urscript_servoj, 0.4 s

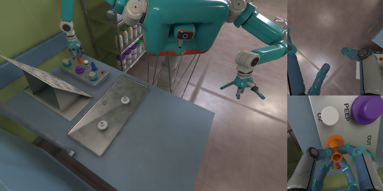R joints 52 138 -138 105 149 -22 11, -60 -667 945, 4 -2 -100, -4 -100 2, 14, tips 0 -12 123, 17 0 123, 0 16 123, -11 0 121. L joints 58 56 -63 123 -124 103 25, 418 273 994, 27 28 -92, 66 -75 -4, 36, tips 0 25 124, 96 0 108, 0 -24 123, -96 0 108. Torso joints 537. Base. Camera 793 -334 1578, -58 10 -81, 13 99 3
servoj([0.9098, 2.4087, -2.4051, 1.8398, 2.6067, -0.3857, 0.1999]) # right
rq_move(226) # right
set_thumb([0.000, -0.012, 0.123]) # right
set_index([0.017, 0.000, 0.123]) # right
set_middle([0.000, 0.016, 0.123]) # right
set_ring([-0.011, 0.000, 0.121]) # right
servoj([1.0074, 0.9830, -1.0950, 2.1544, -2.1668, 1.7941, 0.4306]) # left
rq_move(183) # left
set_thumb([0.000, 0.025, 0.124]) # left
set_index([0.096, 0.000, 0.108]) # left
set_middle([0.000, -0.024, 0.123]) # left
set_ring([-0.096, 0.000, 0.108]) # left
set_torso([0.537])
set_base([0.000, 0.000, 0.0000])

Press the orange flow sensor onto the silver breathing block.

servoj([0.8989, 2.4157, -2.3937, 1.8441, 2.6036, -0.3889, 0.2028]) # right
rq_move(218) # right
set_thumb([0.000, -0.015, 0.123]) # right
set_index([0.019, 0.000, 0.123]) # right
set_middle([0.000, 0.018, 0.123]) # right
set_ring([-0.014, 0.000, 0.122]) # right
rq_move(182) # left
set_index([0.096, 0.000, 0.109]) # left
set_middle([0.000, -0.025, 0.123]) # left
set_base([0.000, 0.000, -0.0001])
